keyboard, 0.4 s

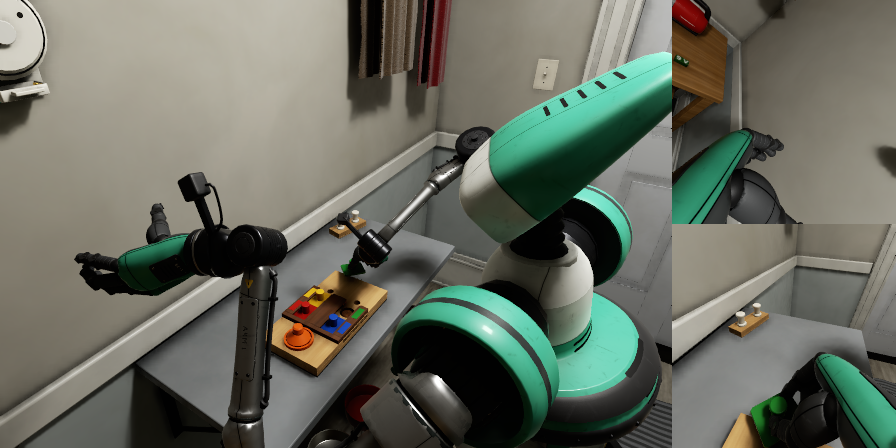R 44 698 996, -45 84 31, 56 0 83, 6, tips 15 31 124, 16 59 125, 6 45 63, -10 43 56, -22 41 51. L -302 315 523, -66 4 75, 70 -35 63, 96, tips 15 12 123, 21 -106 124, 4 -106 125, -13 -107 122, -28 -104 102. Base. Camera 771, -1 50 87, 100 1 0

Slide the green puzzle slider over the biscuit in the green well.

R> d6 f1 s31 q16 x6
